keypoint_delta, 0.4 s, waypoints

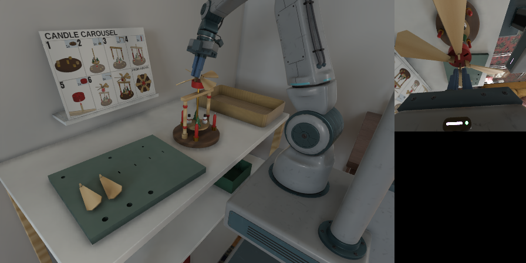R 3 222 874, -24 93 -29, 77 0 -64, 8. Base. Camera 504, 2 48 88, 100 -4 0

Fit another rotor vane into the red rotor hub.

R485463483497501502505501497 B500500500
